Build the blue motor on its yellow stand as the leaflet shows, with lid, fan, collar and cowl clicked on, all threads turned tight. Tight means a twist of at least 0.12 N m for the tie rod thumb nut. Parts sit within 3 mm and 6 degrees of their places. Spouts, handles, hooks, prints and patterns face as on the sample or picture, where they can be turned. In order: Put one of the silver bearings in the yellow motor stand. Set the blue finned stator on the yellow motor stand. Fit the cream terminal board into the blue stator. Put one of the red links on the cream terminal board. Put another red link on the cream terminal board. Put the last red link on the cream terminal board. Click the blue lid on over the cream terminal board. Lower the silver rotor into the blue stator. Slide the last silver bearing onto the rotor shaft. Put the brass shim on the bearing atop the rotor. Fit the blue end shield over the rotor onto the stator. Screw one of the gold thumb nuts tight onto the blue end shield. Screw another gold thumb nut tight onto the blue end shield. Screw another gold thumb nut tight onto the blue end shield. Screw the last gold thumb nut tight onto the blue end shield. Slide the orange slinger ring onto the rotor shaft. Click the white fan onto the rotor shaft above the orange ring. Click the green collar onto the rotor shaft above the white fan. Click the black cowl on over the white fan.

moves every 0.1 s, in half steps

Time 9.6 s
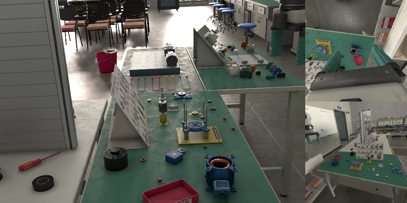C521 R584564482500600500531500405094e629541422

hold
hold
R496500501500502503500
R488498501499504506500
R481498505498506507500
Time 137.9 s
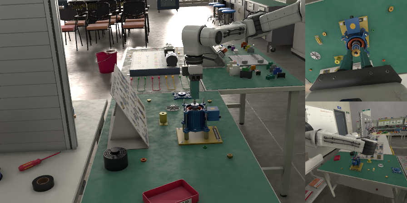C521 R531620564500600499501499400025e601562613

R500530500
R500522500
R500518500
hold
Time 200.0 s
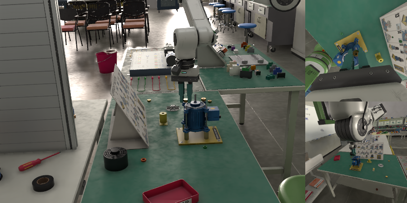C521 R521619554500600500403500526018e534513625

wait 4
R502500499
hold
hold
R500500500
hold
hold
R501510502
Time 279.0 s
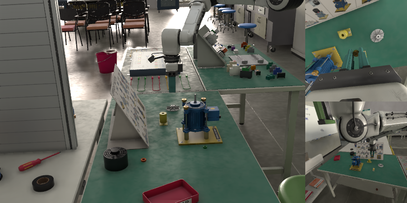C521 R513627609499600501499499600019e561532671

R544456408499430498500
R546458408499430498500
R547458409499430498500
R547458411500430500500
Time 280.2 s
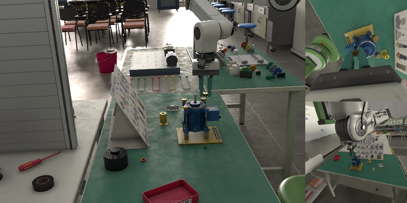C521 R540616555500600501400500508019e536522635

R510538483498472499500e490524480
Re498512494
R500500500500498500500
hold
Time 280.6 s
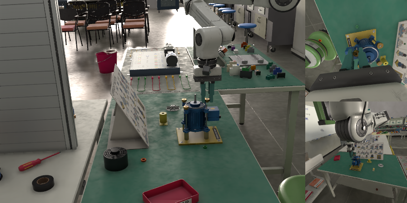C521 R541619554500600500400500499019e535526632

hold
hold
R500510500
R501520502
R501524502
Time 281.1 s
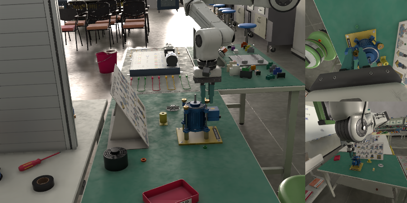C521 R541621554500600500400500499019e535527632

R500522500
R500518500
R500516500
hold
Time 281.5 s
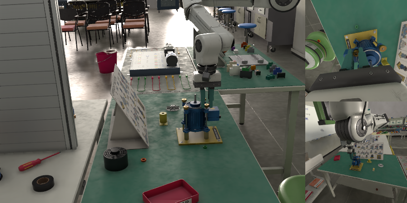C521 R541625554500600500400500499019e534530632

R502504501
hold
hold
R502504501500548500500
R502504501500594500500
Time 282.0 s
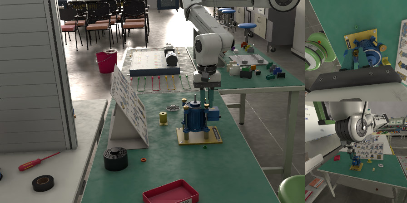C521 R541625554500600500401500510019e535532632

R502504501499616498500
R502504501499616498500
R502504501499618498500e510544512
R504504501499618498500
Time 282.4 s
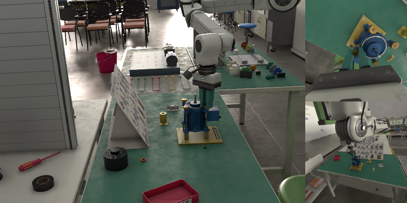C521 R541625554500600500440500580019e536541636

R504504499499618498500
R504504499499618498500
R504504499499618498500
R504504499499618498500e515550510
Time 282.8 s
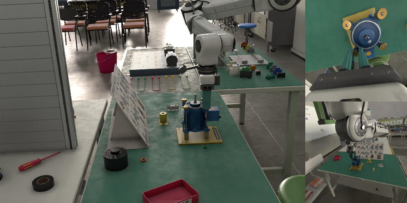C521 R541625554500600500519500598019e539550638

R504504499498618499500
R504504499498618499500
R504504499498618499500
R501504498498618499500e522554504
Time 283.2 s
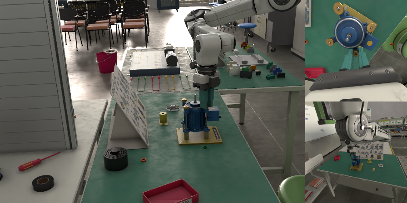C521 R541625554500600500585500552019e543561640

R501504498498618499500
R501504498498618499500
R501504498498618499500
R501504498498618501500e527556494
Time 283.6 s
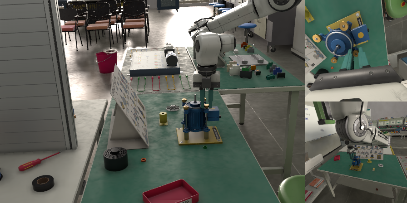C521 R541625554500600500598500482019e548572639

R499504498500618500500
R499502498499618498500e517530495
R500502500498618501500e510516499
R500502500498618501500e504504501
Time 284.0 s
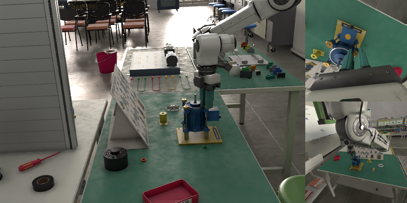C521 R541625554500600500544500410019e551578638

R500502500500618500500e501502502
R500502500500618500500e504506501
R500502500498620501500e502504501
R500502500498612501500e508512500
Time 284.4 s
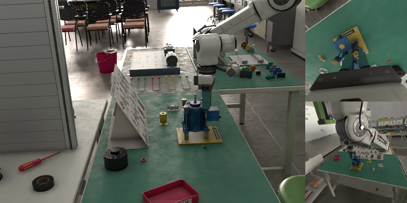C521 R541625554500600500473500404019e551579638

R500502500500572500500
hold
R501502502498506501500
hold
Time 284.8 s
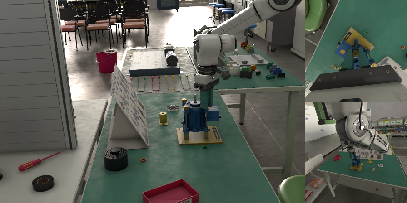C521 R541625554500600500436500424019e552581638

hold
R501502502500500500510
R501502502500500500506
hold
hold
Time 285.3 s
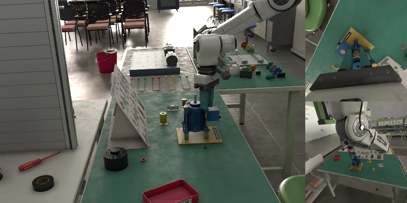C521 R541626554500600500435500424028e552581638

hold
hold
R499500498500476500500
R499500498500434500500e479464508
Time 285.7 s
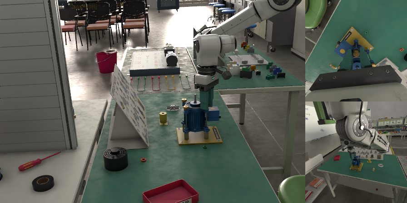C521 R541626554500600500440500420025e552581638

R500498500500404500500
R500498500500392500500
R496498501500392500500e474444510
R487498499499390502500
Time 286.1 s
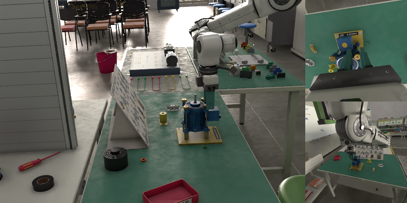C521 R543626554502600501507500400026e547570640

R480498495497390505500
R474498491494388508500e476446497
R485508492497386503500e478448496
R497502497497386503500e482450497
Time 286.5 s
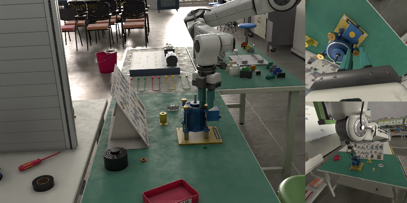C521 R541626554501600500575500434025e542559639

R501502498498388501500
R501500498498388501500
R499500498500390500500
R499500498500390500500e485452490
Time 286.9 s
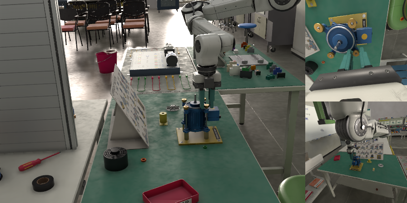C521 R541626554500600500598500517024e539550638

R499500498500390500500
R499500498500390500500
R500498500500390500500e489458484
R500498500500390500500
